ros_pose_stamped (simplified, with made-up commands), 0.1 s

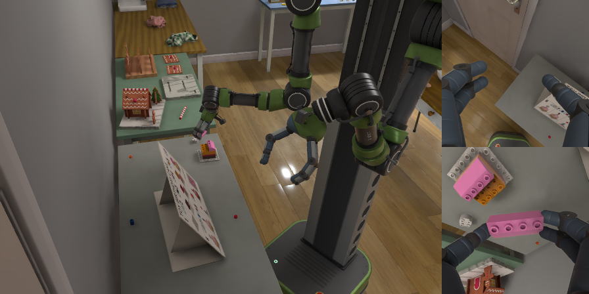R 269 -552 892, 28 -21 -94, 89 42 17, 57, tips 0 -37 138, 12 37 139, -12 37 140. L 619 149 1307, 71 0 -71, 6 -100 6, 71, tips 0 44 145, 12 -44 146, -12 -44 146. Base. Camera 1168 528 1843, -56 -59 -59, -73 69 0
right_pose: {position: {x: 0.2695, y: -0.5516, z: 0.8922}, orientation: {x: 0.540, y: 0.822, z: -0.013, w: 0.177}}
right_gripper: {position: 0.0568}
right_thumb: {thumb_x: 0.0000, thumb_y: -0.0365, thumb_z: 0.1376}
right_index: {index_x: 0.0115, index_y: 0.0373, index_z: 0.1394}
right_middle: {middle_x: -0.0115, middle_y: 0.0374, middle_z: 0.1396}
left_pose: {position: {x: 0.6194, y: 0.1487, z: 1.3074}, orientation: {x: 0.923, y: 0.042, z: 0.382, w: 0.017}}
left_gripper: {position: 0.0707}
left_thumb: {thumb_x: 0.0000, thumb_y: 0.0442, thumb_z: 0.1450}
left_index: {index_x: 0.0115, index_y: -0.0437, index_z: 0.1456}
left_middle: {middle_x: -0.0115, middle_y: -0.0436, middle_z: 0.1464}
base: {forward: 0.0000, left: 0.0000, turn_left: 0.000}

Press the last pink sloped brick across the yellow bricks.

right_pose: {position: {x: 0.2631, y: -0.5535, z: 0.8884}, orientation: {x: 0.466, y: 0.874, z: -0.020, w: 0.134}}
right_gripper: {position: 0.0421}
right_thumb: {thumb_x: 0.0000, thumb_y: -0.0101, thumb_z: 0.1286}
right_index: {index_x: 0.0115, index_y: 0.0132, index_z: 0.1322}
right_middle: {middle_x: -0.0115, middle_y: 0.0138, middle_z: 0.1327}
left_pose: {position: {x: 0.6185, y: 0.1490, z: 1.3076}, orientation: {x: 0.923, y: 0.042, z: 0.382, w: 0.017}}
left_thumb: {thumb_x: 0.0000, thumb_y: 0.0440, thumb_z: 0.1451}
left_index: {index_x: 0.0115, index_y: -0.0436, index_z: 0.1456}
left_middle: {middle_x: -0.0115, middle_y: -0.0435, middle_z: 0.1465}
